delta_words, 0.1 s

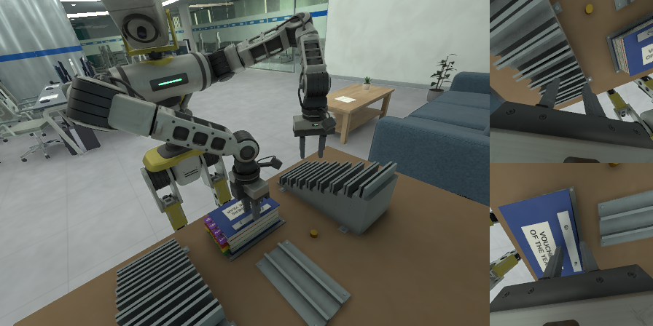R -30 445 441, 0 100 0, 60 0 -80, 32. L 168 362 584, 0 100 0, -100 0 7, 43. Base. Camera 544, -6 54 84, 99 11 0

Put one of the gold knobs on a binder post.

R left 16 up 21 near 10 tipaway 0 L left 8 down 1 near 49 cw 8 B500500500
